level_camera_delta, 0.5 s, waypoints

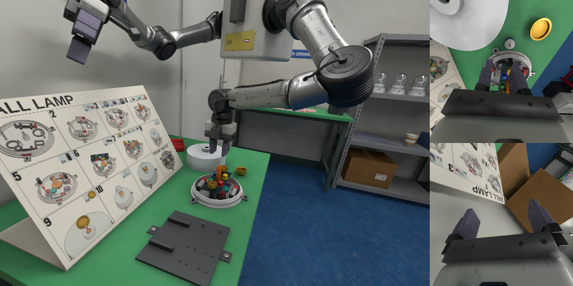R -307 -23 507, -2 76 -65, 63 -50 -60, 94. L 33 275 646, 0 100 0, 91 0 -41, 33. Base. Camera 380, 2 36 93, 100 -7 0

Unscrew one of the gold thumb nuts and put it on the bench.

R500500500 L517506458499503500500 B500500500
